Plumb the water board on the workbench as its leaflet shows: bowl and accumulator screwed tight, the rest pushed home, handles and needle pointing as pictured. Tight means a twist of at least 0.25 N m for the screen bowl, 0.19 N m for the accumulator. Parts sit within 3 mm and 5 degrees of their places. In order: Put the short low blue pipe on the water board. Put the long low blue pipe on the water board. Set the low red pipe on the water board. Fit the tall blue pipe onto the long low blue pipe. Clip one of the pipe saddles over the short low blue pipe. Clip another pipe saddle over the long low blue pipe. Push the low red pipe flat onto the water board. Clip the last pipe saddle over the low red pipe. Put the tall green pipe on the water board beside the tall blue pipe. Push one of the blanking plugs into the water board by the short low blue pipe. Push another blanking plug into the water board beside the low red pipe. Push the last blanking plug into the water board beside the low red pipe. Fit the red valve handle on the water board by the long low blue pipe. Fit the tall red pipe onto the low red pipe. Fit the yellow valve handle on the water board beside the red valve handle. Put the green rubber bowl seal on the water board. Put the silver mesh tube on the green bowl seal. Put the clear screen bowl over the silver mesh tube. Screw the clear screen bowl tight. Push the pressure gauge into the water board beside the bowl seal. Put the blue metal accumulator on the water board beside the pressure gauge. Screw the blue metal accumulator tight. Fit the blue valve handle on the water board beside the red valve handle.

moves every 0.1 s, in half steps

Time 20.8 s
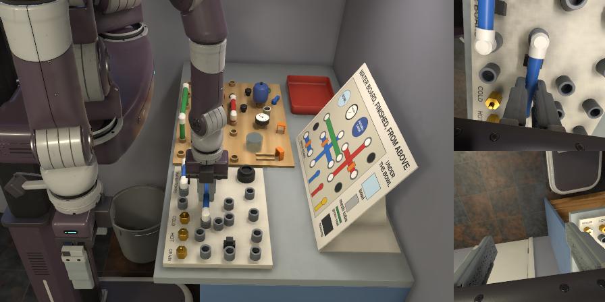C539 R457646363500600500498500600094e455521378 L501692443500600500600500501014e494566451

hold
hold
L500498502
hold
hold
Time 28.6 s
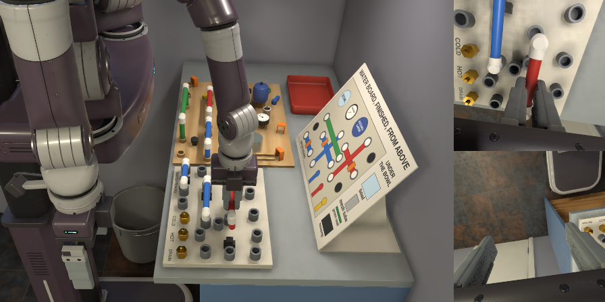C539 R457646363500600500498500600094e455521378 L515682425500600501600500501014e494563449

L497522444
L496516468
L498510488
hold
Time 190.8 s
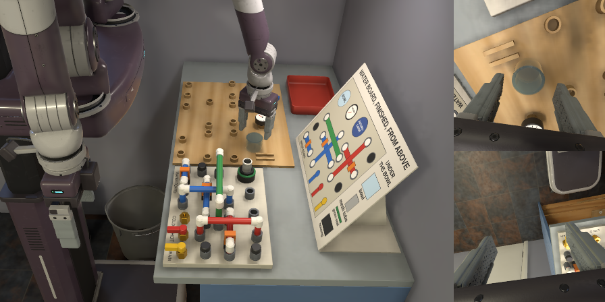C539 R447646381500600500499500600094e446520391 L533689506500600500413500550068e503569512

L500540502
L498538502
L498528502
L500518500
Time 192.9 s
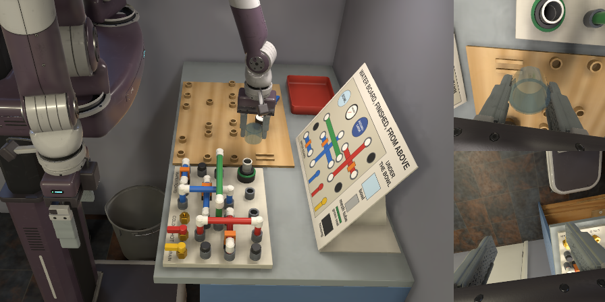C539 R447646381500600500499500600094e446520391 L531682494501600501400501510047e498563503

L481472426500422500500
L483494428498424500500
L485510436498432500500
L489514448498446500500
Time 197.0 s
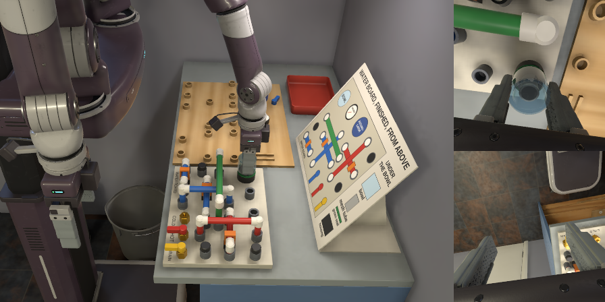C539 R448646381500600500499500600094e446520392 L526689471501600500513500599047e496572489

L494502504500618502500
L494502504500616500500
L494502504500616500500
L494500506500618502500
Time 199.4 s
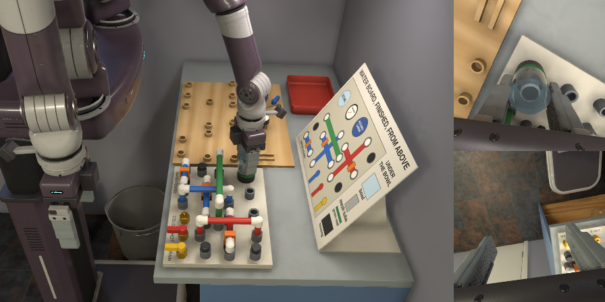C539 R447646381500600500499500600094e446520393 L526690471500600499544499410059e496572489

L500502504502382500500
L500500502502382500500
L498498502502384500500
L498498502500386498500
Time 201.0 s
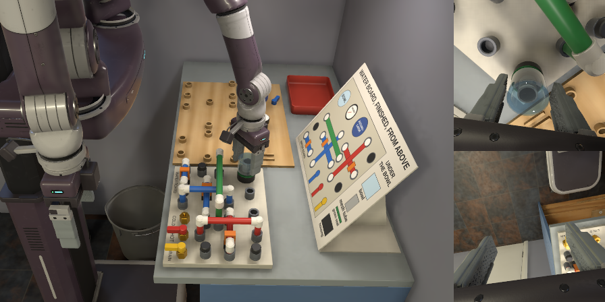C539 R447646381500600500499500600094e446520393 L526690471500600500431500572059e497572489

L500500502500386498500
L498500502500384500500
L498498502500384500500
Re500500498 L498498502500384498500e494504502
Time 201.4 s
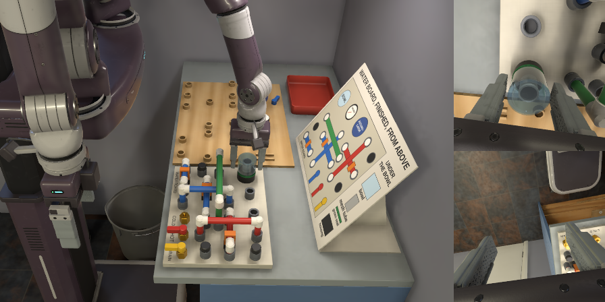C539 R447646381500600500499500600094e446520393 L526690471499600500400500495059e497572489

L498498502500388498500
L498498502500402498500
L498498502500424500500
L498500500500456500500
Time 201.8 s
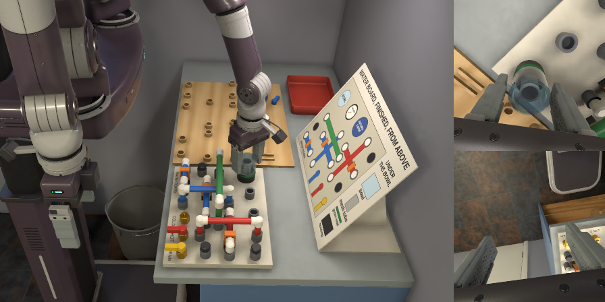C539 R447646381500600500499500600094e446520392 L526690471500600500424500435059e496572489

L498500502
hold
hold
L498498502500530500460
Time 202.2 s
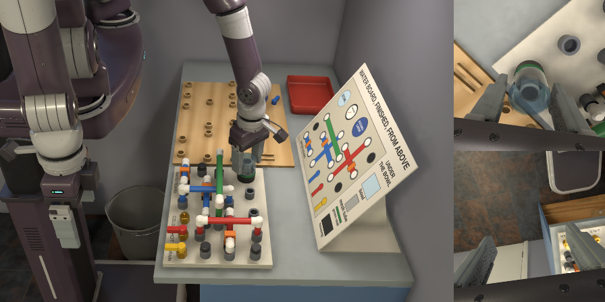C539 R447646381500600500499500600094e446520392 L526690471500600500424500435059e496573489

L500498502500562500460
L498498502500588500460
L498498502500606500490
L498498500500614502490
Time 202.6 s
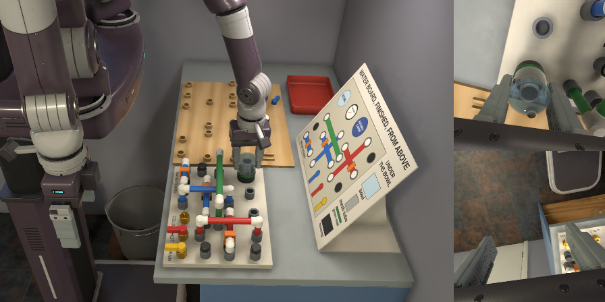C539 R448646381500600500499500600094e446520392 L526690471500600500400500497048e496572489

L498498500500616502490
L496498500500618502500
L496498500500616502500
L496498502500616502500
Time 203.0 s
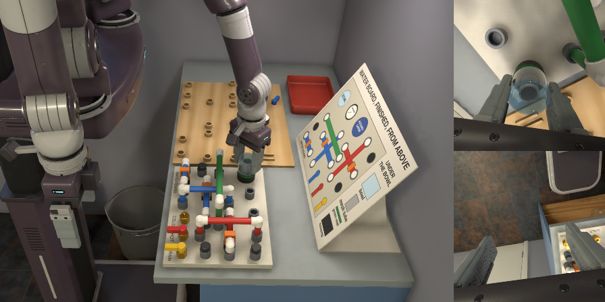C539 R448646381500600500499500600094e446520392 L526690471501600500433500574048e496572489

L494498502500616502500
L494498502500616502500
L494498502500616504500
L494498504500616502500
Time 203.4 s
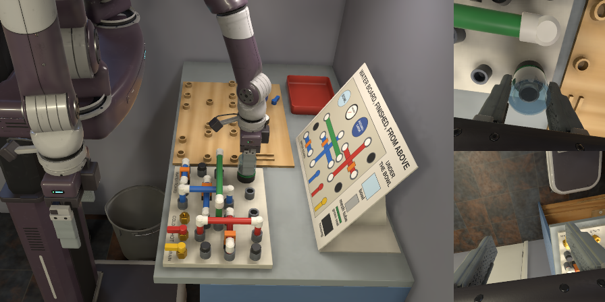C539 R448646381500600500499500600094e446520392 L526690471501600500513500599048e497572489

L494498504500616502500
L494498504502616502500
L494498504502616502500
Re500500498 L494498506502614502500e496504502
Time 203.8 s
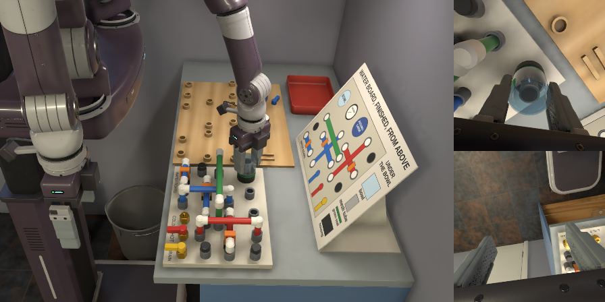C539 R448646381500600500499500600094e446520392 L526690471501600499583500555048e497572488

L494498506502616502500
L496498506502618502500
L496498506502618502500
L496498506500616502500
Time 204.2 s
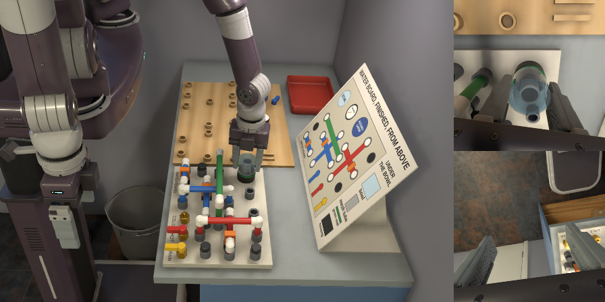C539 R447646381500600500499500600094e446520392 L526690470501600499596499472048e496573489

L496498506500614502500
L498498506502614502500
L498498506502616502500
L498498506502616502500
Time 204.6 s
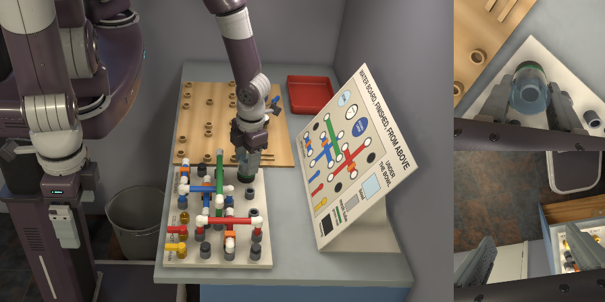C539 R447646381500600500499500600094e446520392 L526690471500600499542499409048e496573489

L500498506502614502500
L500498506502598502500
L500498504502576500500
L500498504502542500500
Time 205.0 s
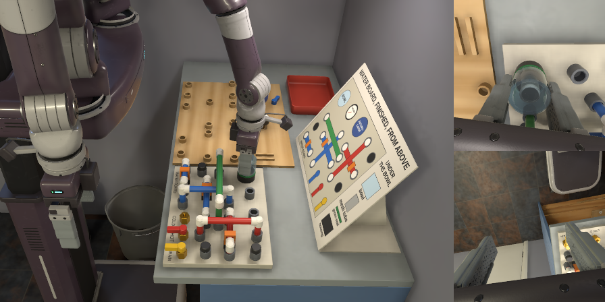C539 R447646381500600500499500600094e446520392 L526690471500600499478500402048e497572489

L500498504502514500500
hold
hold
L500498504502470500514
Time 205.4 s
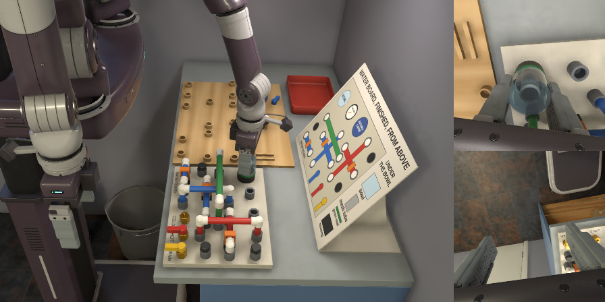C539 R447646381500600500499500600094e446520392 L526690471500600499476500403048e497572489

L500498504502438500511
L500498504502410500500
L498498502502394500500
L498498502500386500500
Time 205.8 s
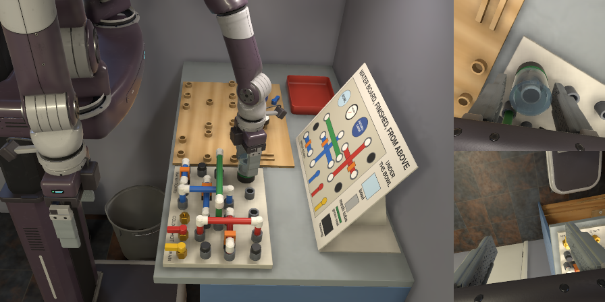C539 R448646381500600500499500600094e446520392 L526690471500600500535500406062e497572489

L498500502500384498500
L498500502502384498500
L498498502502384500500
L498498502500384500500
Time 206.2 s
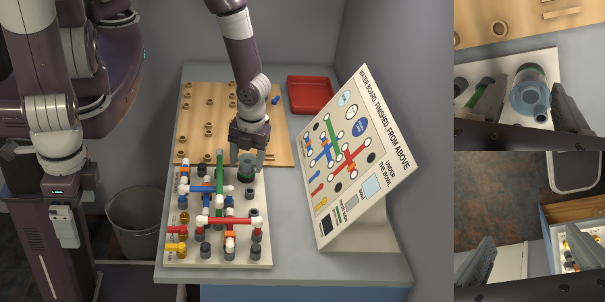C539 R447646381500600500499500600094e446520392 L526690471500600500597500476059e497572488

L498498502500384500500
L498498502500384500500
Re500500498 L500498502500384498500e494504502
L500500502500384498500
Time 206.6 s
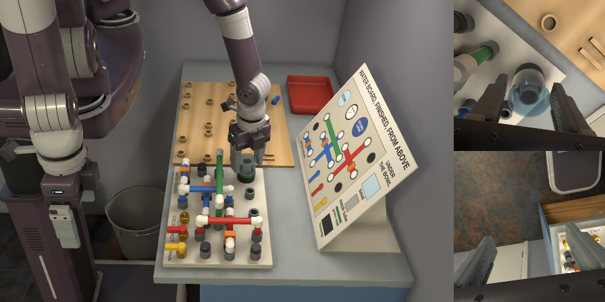C539 R447646381500600500499500600094e446520392 L526690471500600500582500558059e496573489

L498498502500386500500
L498498502500384500500
L498498502500384500500
L498500502500384500500
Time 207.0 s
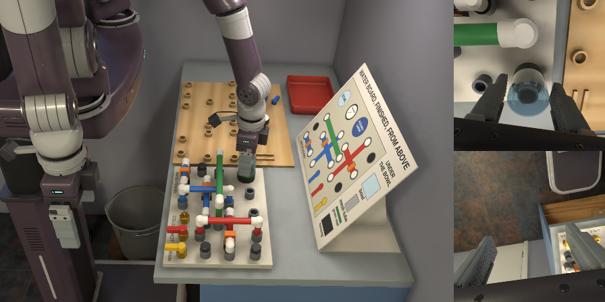C539 R447646381500600500499500600094e446520392 L526690471500600500510500600059e496573489

L498498502500384500500
L500498502500384498500
L500498502502384498500
L498498500500384500500
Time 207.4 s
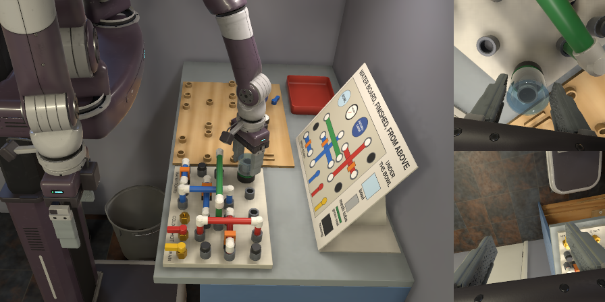C539 R447646381500600500499500600094e446520392 L526690471500600501431500572059e496573489

L498498500500386500500
L498498502500384498500
L498498502500384498500
L498498502500384498500
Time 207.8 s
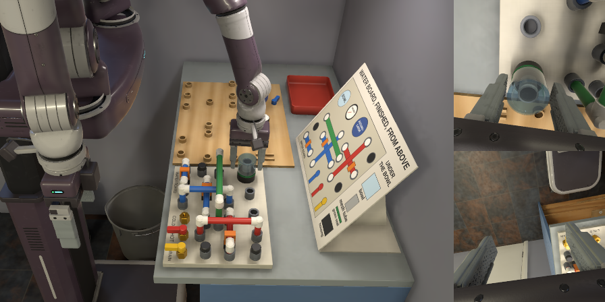C539 R447646381500600500499500600094e446520392 L526690471500600500400500505059e497573489

L500498502500388500500
L500500502500402500500
L498500502500424500500
L498498502500458500500
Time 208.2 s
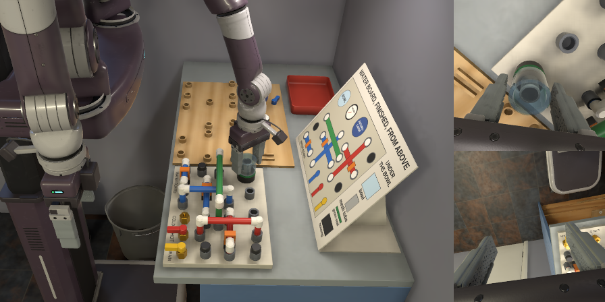C539 R447646381500600500499500600094e446520392 L526690471499600500424499435059e497573489

L498498502
hold
hold
L498498502500528500460
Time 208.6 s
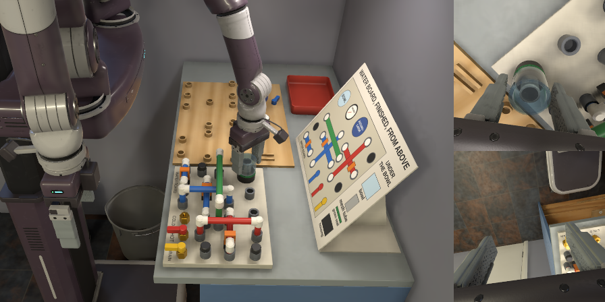C539 R447646381500600500499500600094e446520392 L526690471499600500424499435059e497573489

L498498502500560500460
L498500502500588500460
L498500502500606500490
L498500500498614500490
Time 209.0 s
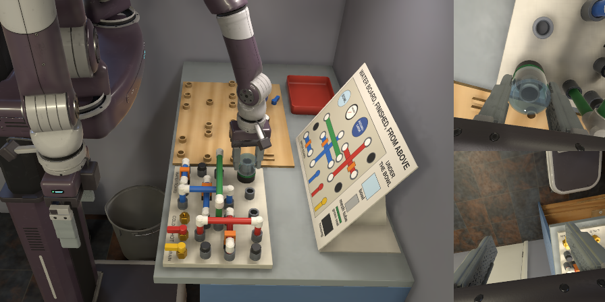C539 R448646381500600500499500600094e446520392 L526690471500600500401500486047e497573489

L498500500498618500490
L496500500500616500500
L496500502500616502500
Re500500498 L496500502500616502500e494504502
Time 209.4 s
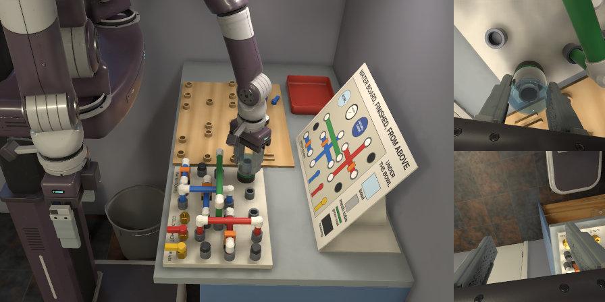C539 R448646381500600500499500600094e446520392 L526690471500600500433500574047e497572488

L494500502500616502500
L494500502500614502500
L494500502500616502500
L494500504500616502500
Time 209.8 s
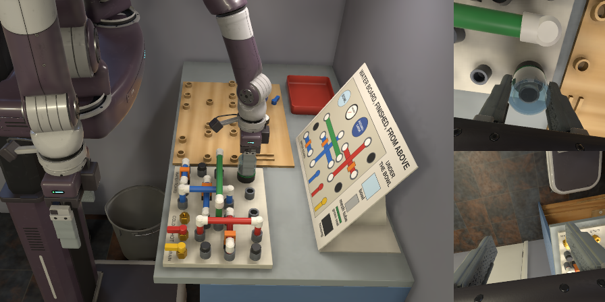C539 R448646381500600500499500600094e446520392 L526690471501600500512500599047e496573489

L494500504500618502500
L494500504500616502500
L494500504500616502500
L494500506500616502500
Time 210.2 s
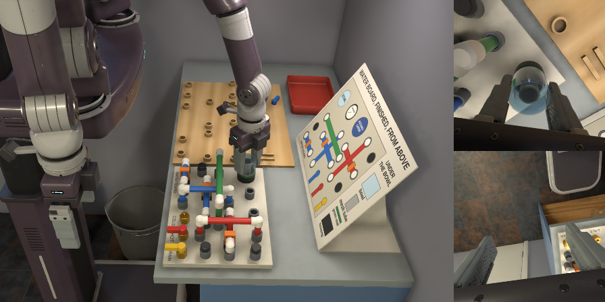C539 R447646381500600500499500600094e446520392 L526691471501600500583499555047e496573489

L494500506500616502500
L496500506500616502500
L496498506500616502500
L496498506500616502500
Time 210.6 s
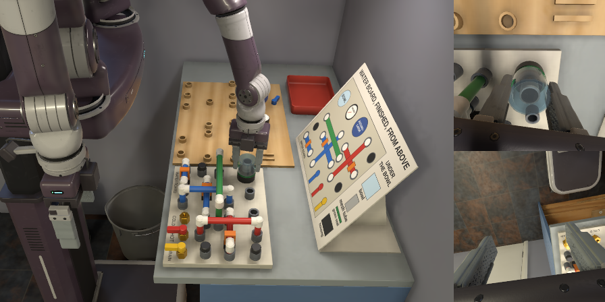C539 R447646381500600500499500600094e446520392 L526691471501600499596499473047e497573489

L496498506500616502500
L498498506502616502500
L498498506502616502500
L498498506502614502500
